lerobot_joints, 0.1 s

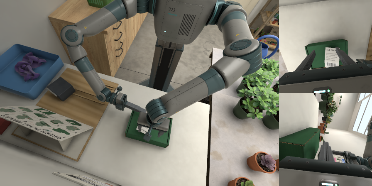R joints 79 45 -127 93 -139 -45 114, 584 -88 141, 16 98 -6, 2 6 100, 0. L joints 102 -1 -126 65 119 -64 53, 698 -36 163, 0 1 -100, -3 -100 -1, 90. Torso joints 807. Base. Camera 923 -77 875, -52 -7 -85, -22 97 5
{"right_j1.pos": 78.6, "right_j2.pos": 44.6, "right_j3.pos": -127.0, "right_j4.pos": 93.0, "right_j5.pos": -138.7, "right_j6.pos": -45.3, "right_j7.pos": 114.3, "right_grip.pos": 0, "left_j1.pos": 102.4, "left_j2.pos": -1.3, "left_j3.pos": -126.2, "left_j4.pos": 64.5, "left_j5.pos": 119.2, "left_j6.pos": -64.4, "left_j7.pos": 53.3, "left_grip.pos": 70, "t1.pos": 807.4, "forward.pos": 0.0, "left.pos": 0.0, "turn_left.pos": 0.0}

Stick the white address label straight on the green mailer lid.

{"right_j1.pos": 78.0, "right_j2.pos": 40.1, "right_j3.pos": -128.4, "right_j4.pos": 87.2, "right_j5.pos": -141.9, "right_j6.pos": -51.9, "right_j7.pos": 117.4, "right_grip.pos": 0, "left_j1.pos": 102.3, "left_j2.pos": -1.4, "left_j3.pos": -126.2, "left_j4.pos": 64.4, "left_j5.pos": 119.2, "left_j6.pos": -64.4, "left_j7.pos": 53.4, "left_grip.pos": 70, "t1.pos": 807.5, "forward.pos": -0.1, "left.pos": 0.1, "turn_left.pos": 0.0}
